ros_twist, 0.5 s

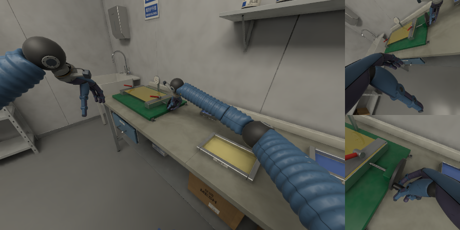R 1007 17 74, 13 50 -86, 69 -67 -29, 0, tips 15 31 144, 26 59 144, 4 30 69, -10 37 127. L 653 343 253, 0 0 -100, -100 0 0, 116, tips 15 27 139, 23 -111 142, 6 -111 142, -10 -112 137. Camera 163 3 488, 87 -1 -49, -1 -100 0

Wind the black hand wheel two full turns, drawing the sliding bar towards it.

right_twist: {linear: {x: 0.013, y: -0.008, z: -0.064}, angular: {x: 0.01, y: 0.00, z: -0.02}}
right_gripper: {position: 0.000}
right_thumb: {thumb_x: 0.004, thumb_y: -0.028, thumb_z: 0.006}
right_index: {index_x: 0.000, index_y: 0.000, index_z: 0.000}
right_middle: {middle_x: 0.006, middle_y: 0.004, middle_z: -0.008}
right_ring: {ring_x: -0.002, ring_y: 0.015, ring_z: 0.008}
left_twist: {linear: {x: -0.001, y: 0.000, z: 0.001}, angular: {x: 0.00, y: 0.00, z: 0.00}}
left_gripper: {position: 0.116}
left_thumb: {thumb_x: 0.000, thumb_y: 0.000, thumb_z: 0.000}
left_index: {index_x: 0.000, index_y: 0.000, index_z: 0.000}
left_middle: {middle_x: 0.000, middle_y: 0.000, middle_z: 0.000}
left_ring: {ring_x: 0.000, ring_y: 0.000, ring_z: 0.000}
